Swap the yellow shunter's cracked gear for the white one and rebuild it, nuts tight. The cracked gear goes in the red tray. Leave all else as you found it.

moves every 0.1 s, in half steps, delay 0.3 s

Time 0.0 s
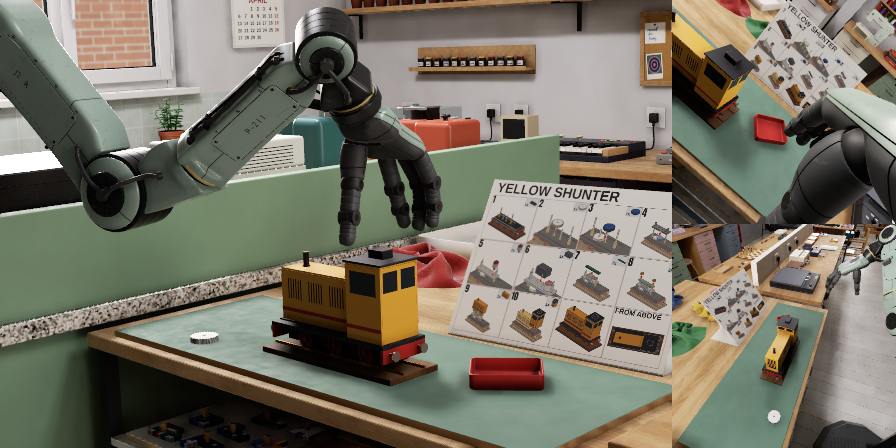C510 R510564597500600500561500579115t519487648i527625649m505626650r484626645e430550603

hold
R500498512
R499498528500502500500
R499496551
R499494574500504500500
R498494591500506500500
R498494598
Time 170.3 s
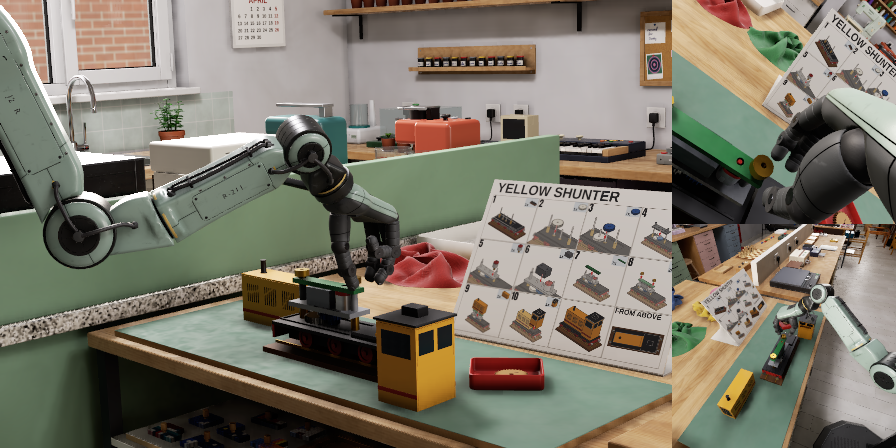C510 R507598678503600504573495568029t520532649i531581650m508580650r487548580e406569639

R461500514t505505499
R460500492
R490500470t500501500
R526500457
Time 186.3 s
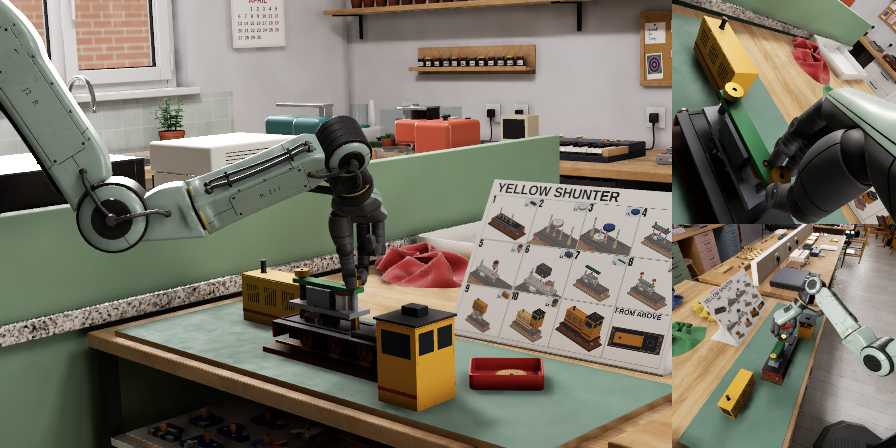C510 R503599681501600505529495596015t518537648i531570649m508573650r487548577e415565638

R499498502501564498500t510526491m500484493r500501497
R499498502500542500500
Rt511526491r500501497
R500498500
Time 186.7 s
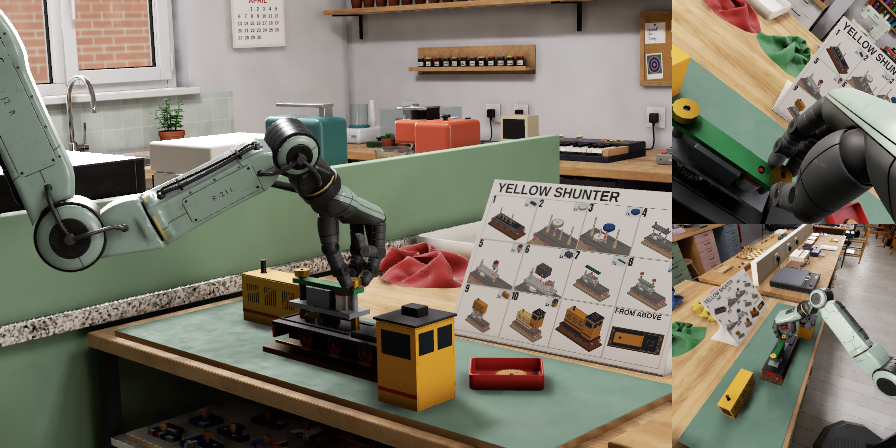C510 R502599681504600503576495565013t514540647i531569649m507574650r487548573e400570639

Rt512526491r500501497
R500498500500504500500
R499498502500526500500
R499498502500550500500t513526490m499483492r499502499
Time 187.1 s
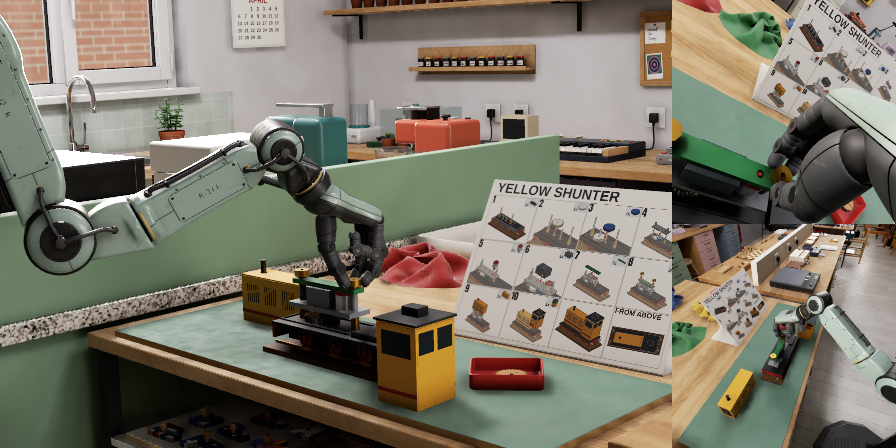C510 R502599681504600503586495550013t514540647i531569649m508574650r487550570e397571640

R499496502499542497500
R500496500499518497500
R500498500
hold
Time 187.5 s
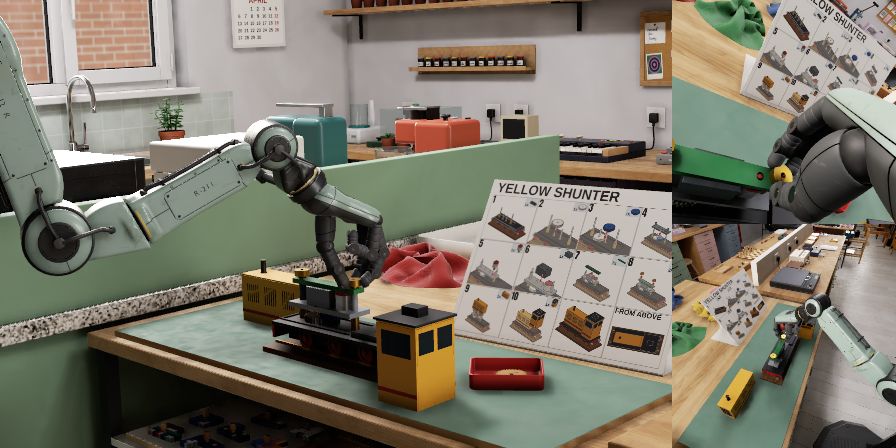C510 R502599681504600502594495533013t515540648i531569649m508574650r487551568e395572641

R500498500500504500500
R500498500500524500500t513526491i497489496
R500498500500548500500
R502498501500544500500
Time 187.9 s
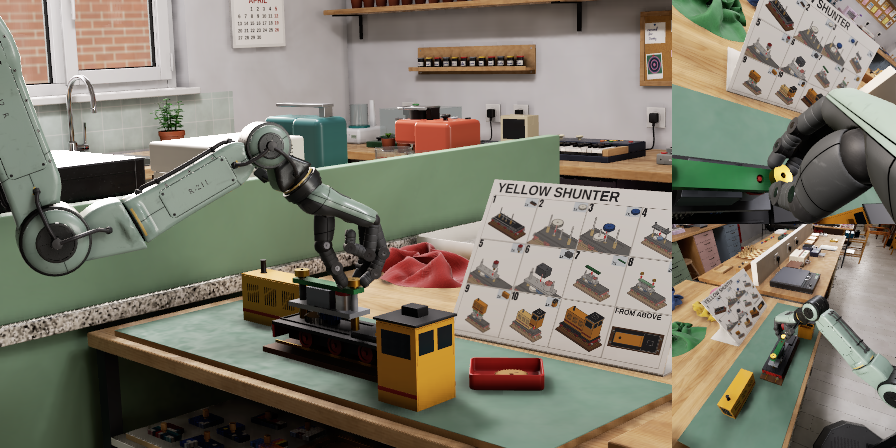C510 R502599681505600501596494527013t516540648i531569649m508574650r486552567e394572642

R500498500
Rt514527490
R498498499500502500500
hold
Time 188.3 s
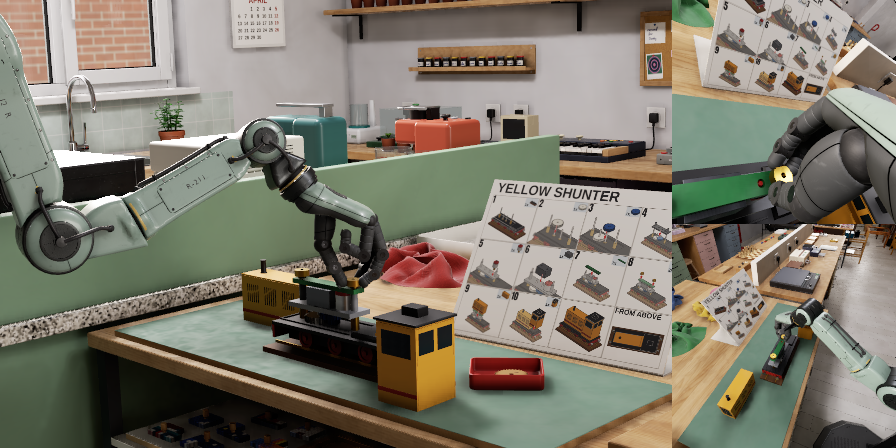C510 R502599681505600500600495502013t516539648i531569649m508574650r486552567e394572644

hold
R500498500500522500500
R500498500500550500500
R500498500500546500500
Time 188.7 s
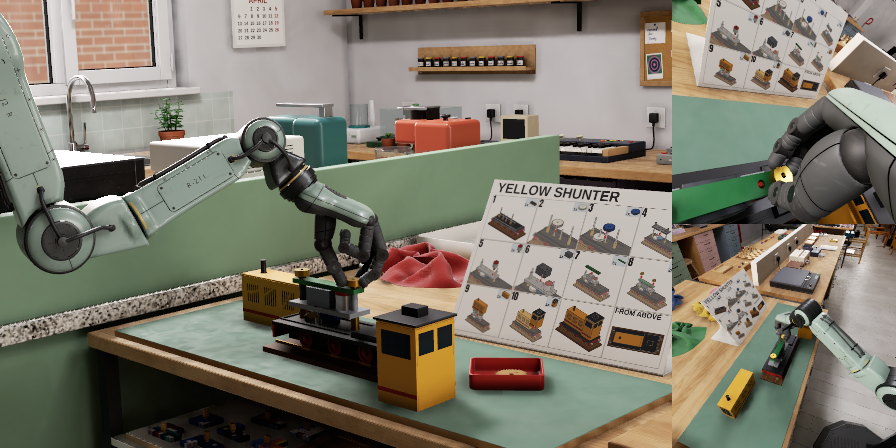C510 R502599681505600500600495501013t516540648i531569649m508574650r486552567e394572644

R500496500500522500500t518527489i497489495m499481491
R499496497500508500500
hold
Rt516525491i497491497m500483492
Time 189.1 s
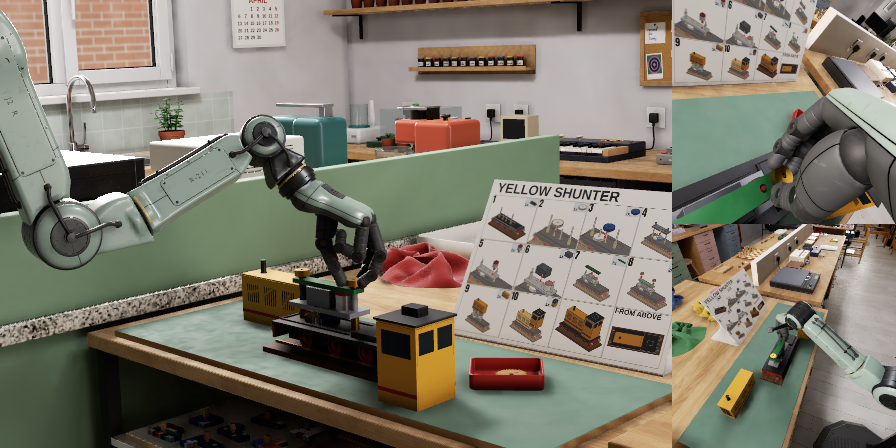C510 R503599682505600499597495477013t513540647i531568649m508575650r486552567e396571647

Rt509511498i499496499m500492497
Rt500499500i500499500m500499500
Ri500501500m499500500
Rt500499500m500501500
Ri499502500
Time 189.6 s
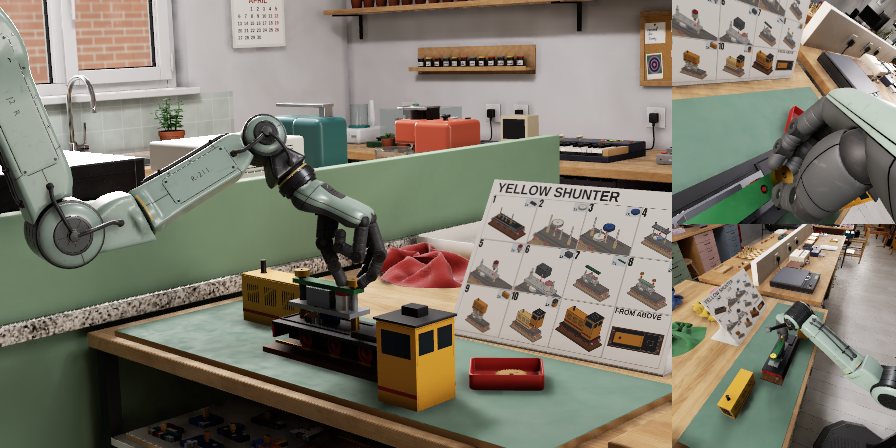C510 R503599682505600499597495475013t512539647i531568649m507575650r486552567e397571647

Rt501498499i500502499m500501499
R499496497t502494500i500508500m500505499r500499502
R499494497t505491501i500513500m500509499r500498506
R499486497t505489501i499518500m501511499
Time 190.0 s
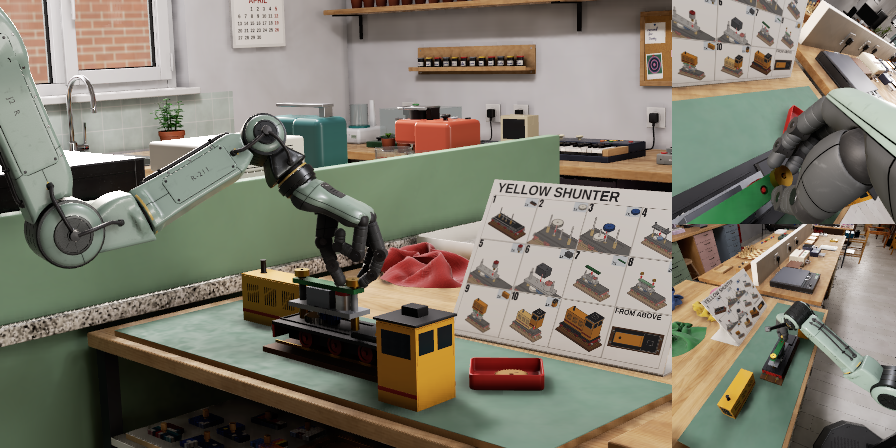C510 R503599682505600499596495474017t512537648i531570649m507578651r486552567e397570648

R500476500t505489501i499514501m501510500r500499506
R498462508500494500500t503489501i499511501m501510500r501499506
R491450518499486502500t502489500i500509500m500510500r501499506
R481456538499478502500t501489500i500510500m500511500r501499504
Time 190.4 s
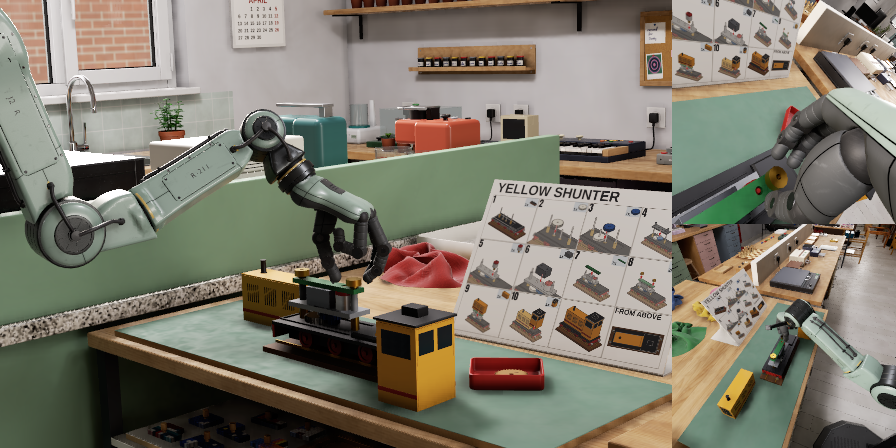C510 R503597681505600499596495474040t517528648i531586649m508587650r486550573e397570648

R470470559499470502500t501490500i500510500m500509500r500499502
R462488573499468502500m500505500
R460500581501468503500
R460510581501466503500
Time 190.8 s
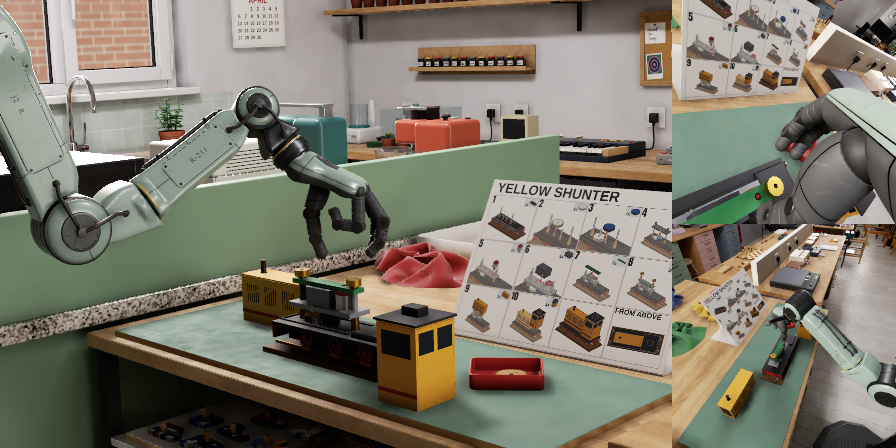C510 R500587687505600499599495486065t519515649i531598650m508600650r487549579e399570649

R461516579501466503500
R461520579501466503500
R460522581501466503500
R460524581501466503500
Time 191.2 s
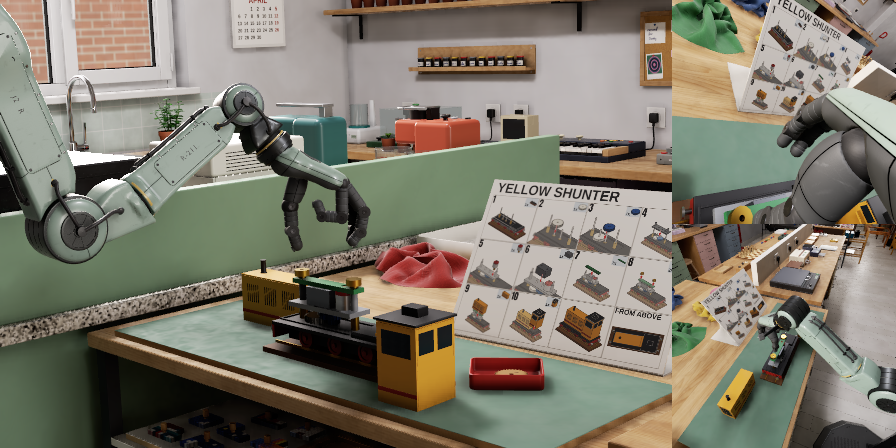C510 R491588705504600499599496512074t520510649i531603650m508603650r487548579e397570652

R461528579501466503500
R463530578501466503500
R463530578501466503500
R464530574503468502500
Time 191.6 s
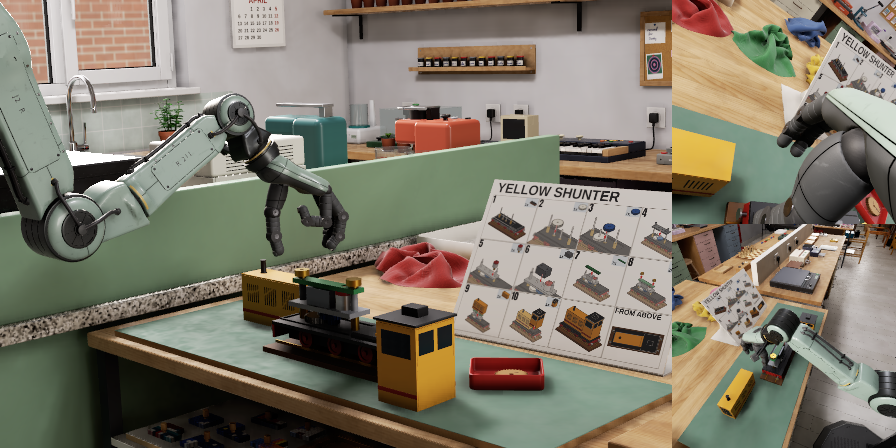C510 R482593723502600499593498537074t520510649i531603650m508603650r487548579e395570655

R465530568503470502500
R474526554502476501500
R482518541502484501500
R489510521502490501500
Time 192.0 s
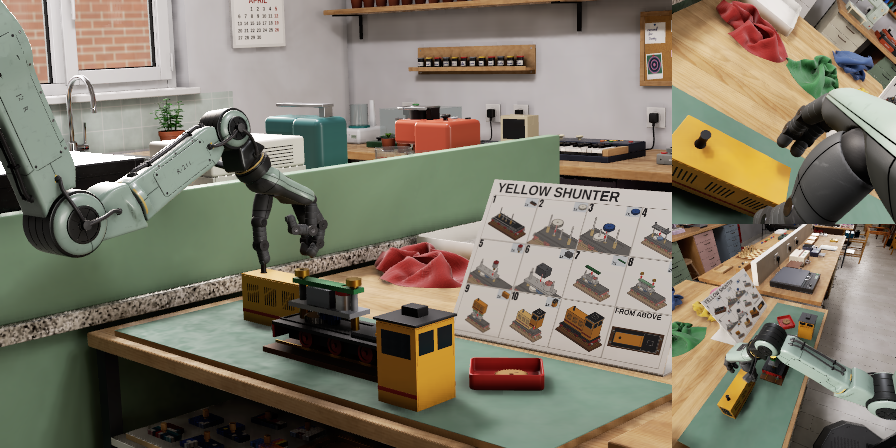C510 R474599739501600499581500559074t520510649i531603650m508603650r487548579e395569658

hold
R500502500
hold
hold
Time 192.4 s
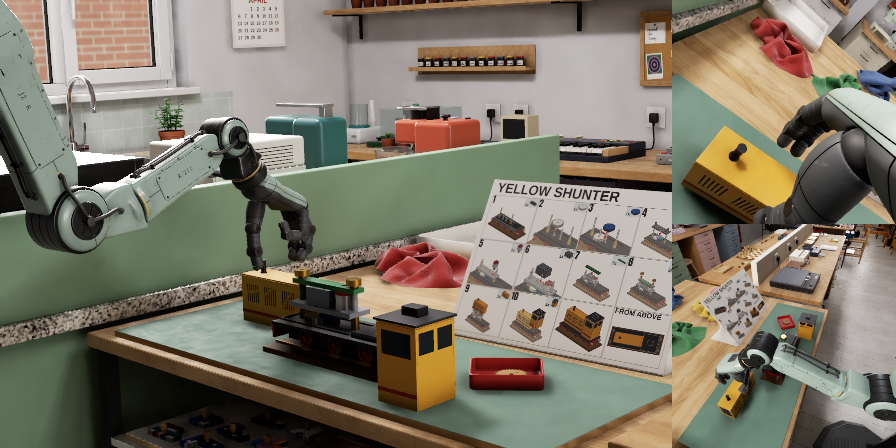C510 R470603747500600499573500568074t520510649i531603650m508603650r487548579e395568661

hold
R504514505
R506530509500502500500
R506544506
R502554504
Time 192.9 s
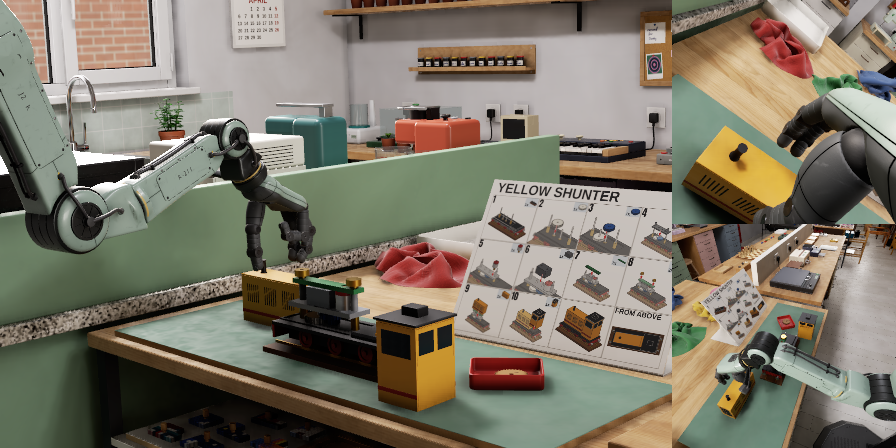C510 R470603747500600500573500568074t520510649i531603650m508603650r487548579e395568661

R502550501
R500538500
R499520497
hold
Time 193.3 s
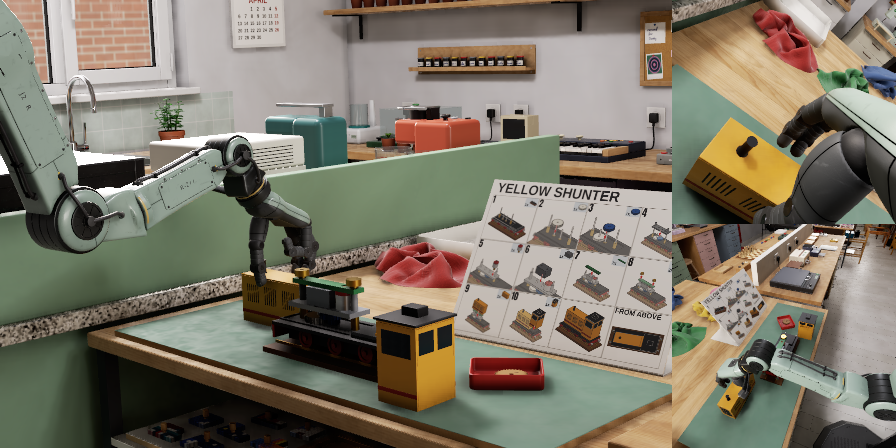C510 R471612748500600500574501567074t520510649i531603650m508603650r487548579e395568661

hold
hold
Rt500503500i500498500m500498500
Rt500506500i500495500m500495500
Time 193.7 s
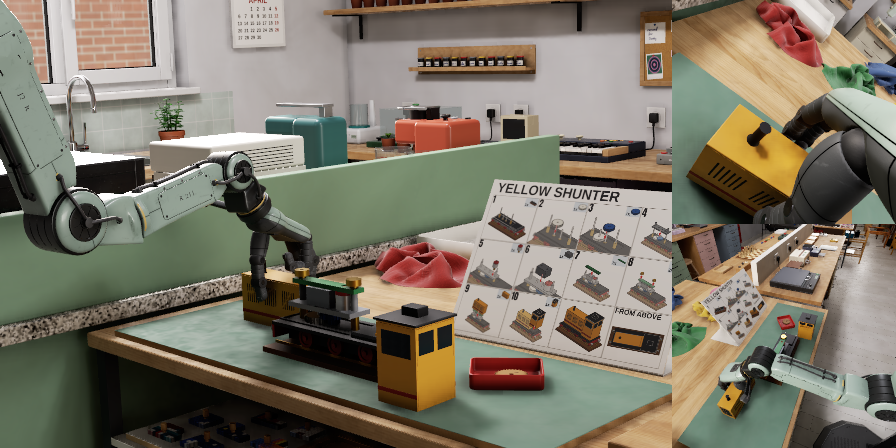C510 R471617748500600500574500567074t520510649i531603650m508603650r487548579e395568660

Rt500509500i500491500m500492500
Rt500511500i500490500m500490500
Rt500511500i500489500m500489500
Rt500510500i500489500m500488500
Rt500501500i500499500m500499500
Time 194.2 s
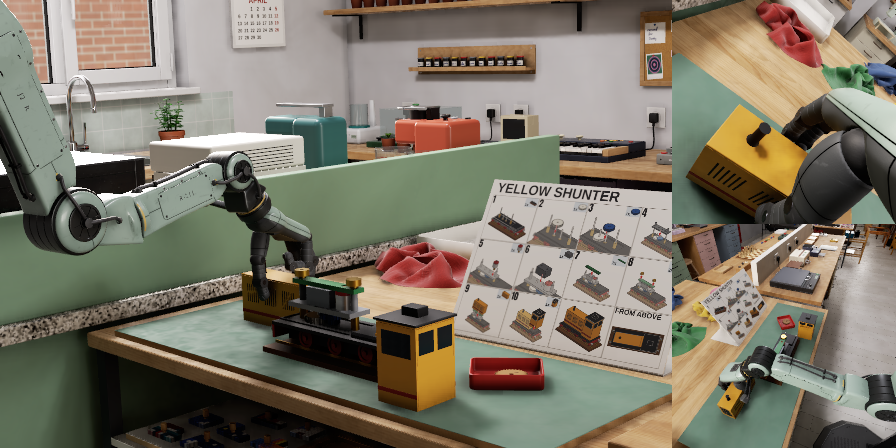C510 R471617748500600500574500567062t520516649i531596650m508597650r487548579e395568660

R500502500t500509498i499497499m500498498r500500497
Rt501518497i499495499m500496498r500500496
Ri499493499m500493498
R500496500t501519497i500490499m500490498r500500496
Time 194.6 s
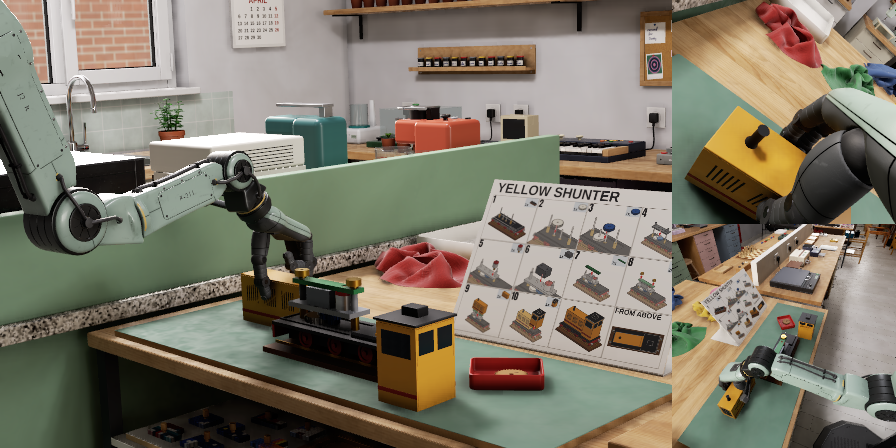C510 R471617748500600500574500567055t520518649i531592650m508592651r487548579e395568660

R500484500
R502464501r500500497
R501440498r500501497
R502420492
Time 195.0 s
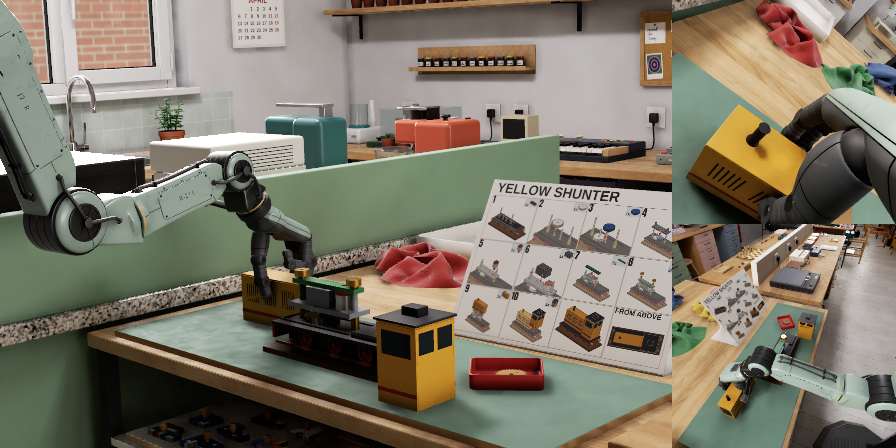C510 R471617748500600500574500567053t520520649i531592650m508592650r487548574e395568660

R507410481r500501497
R512404470
R519408453t502519497r500501497
R523418439
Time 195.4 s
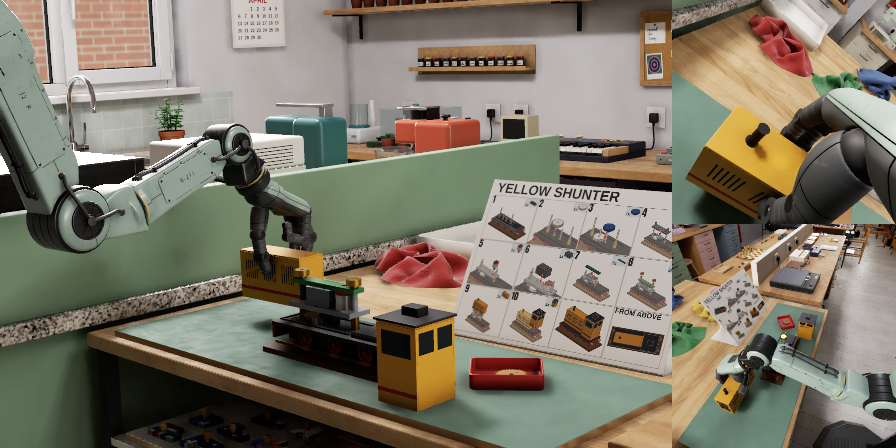C510 R472603747501600500574500567053t520520649i531592650m508592650r487549571e396568661

R529432426
R534446415i499490498r500502499
R535462409
R537476403
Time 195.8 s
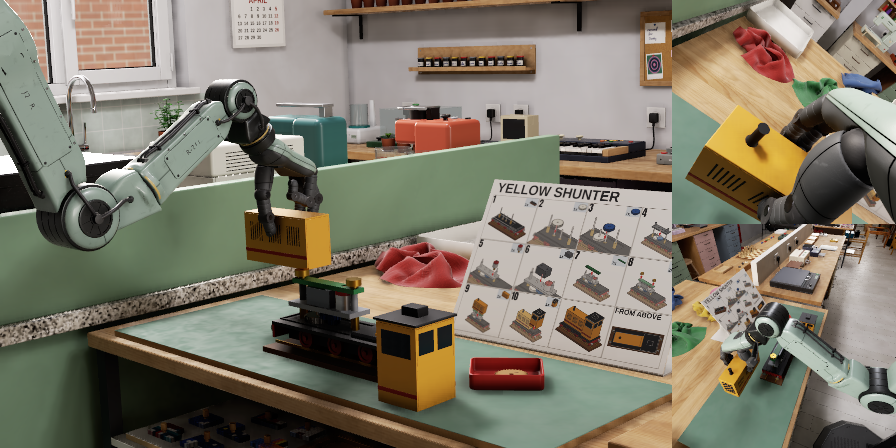C510 R476584736501600500574499568053t520520649i531592650m509592650r487550568e399567661

R538488401
R538498401499498502500
R536508407
R532514414
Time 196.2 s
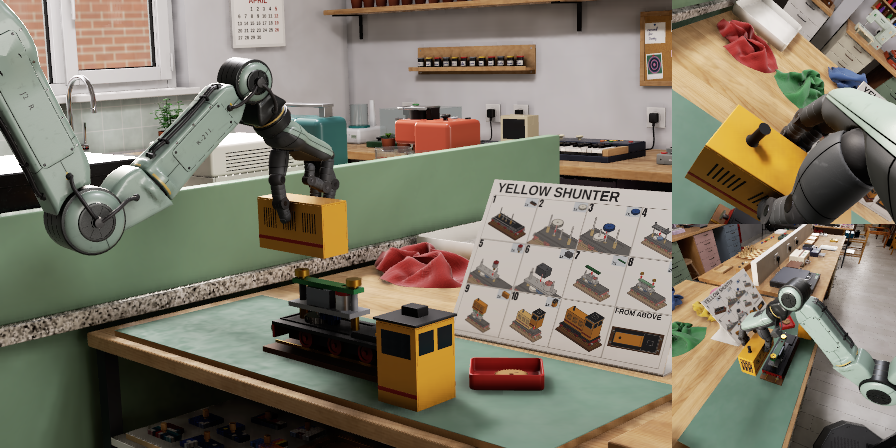C510 R484577716500600501574499568053t520520649i531592650m508592650r487552567e403567655

R524516435
R516512458
R507506481
R501502494
